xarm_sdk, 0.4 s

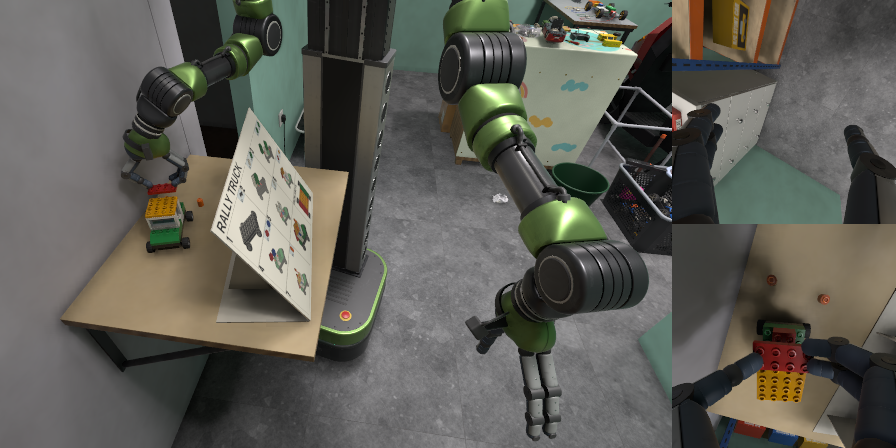R 398 -294 113, 0 0 -100, -66 75 0, 39, tips 0 -29 130, 12 25 130, -12 29 131. L 617 500 140, 31 16 -94, -83 -43 -34, 126, tips 0 75 145, 12 -74 147, -12 -74 147. Base. Camera 921 316 662, -69 -22 -69, -34 94 4
right.set_servo_cartesian([398.2, -294.3, 113.3, 179.9, -0.1, -138.6])
right.set_gripper_position(260)
right.move_thumb(0.0, -28.8, 129.9)
right.move_index(11.5, 24.6, 130.3)
right.move_middle(-11.5, 29.0, 131.2)
left.set_servo_cartesian([617.0, 500.0, 140.1, -159.8, -0.1, -62.6])
left.set_gripper_position(850)
left.move_thumb(0.0, 75.2, 145.4)
left.move_index(11.5, -74.1, 146.5)
left.move_middle(-11.5, -74.1, 146.5)
base.move(0.0, 0.0, 0.0)

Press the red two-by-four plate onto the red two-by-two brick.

right.set_servo_cartesian([398.2, -293.5, 109.0, 180.7, -2.6, -138.7])
right.set_gripper_position(156)
right.move_thumb(0.0, -26.3, 129.3)
right.move_index(11.5, 24.3, 130.3)
right.move_middle(-11.5, 24.2, 129.7)
left.set_servo_cartesian([617.2, 500.0, 140.0, -159.8, -0.1, -62.6])
